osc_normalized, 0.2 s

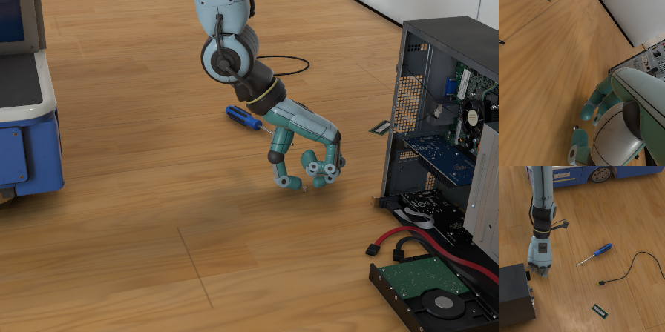R 392 650 7, 23 -2 -97, 10 99 0, 8, tips 21 37 128, 21 74 130, 8 52 88, -12 48 79, -26 46 71. Camera 1283 236 573, -83 29 -47, 32 95 3

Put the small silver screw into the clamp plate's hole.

[0.002, -0.004, -0.010, 0.021, 0.205, 0.002, 0.87, 0.000, 0.000, 0.000, 0.000, 0.000, 0.000, 0.000, 0.000, 0.000, 0.000, 0.000, 0.000, 0.000, 0.000, 0.000]
